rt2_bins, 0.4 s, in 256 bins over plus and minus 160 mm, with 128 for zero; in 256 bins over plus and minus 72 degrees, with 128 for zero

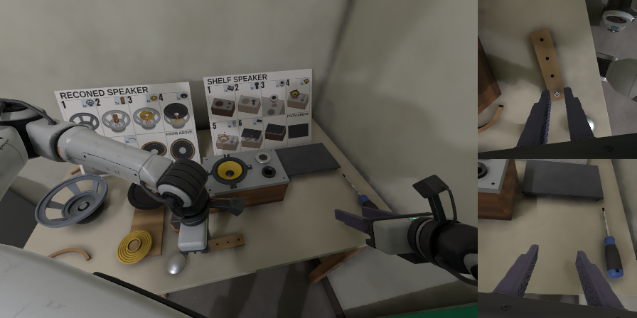R 444 -175 114, 59 26 -77, 41 -91 0, 60. L 288 164 39, 0 0 -100, -92 -39 0, 22. Base. Head 18 46. Camera 146 25 535, 66 22 -72, 31 -95 0

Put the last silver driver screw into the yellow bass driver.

0 128 128 128 128 128 128 135 129 129 122 127 128 128 211 128 128 128 128 128
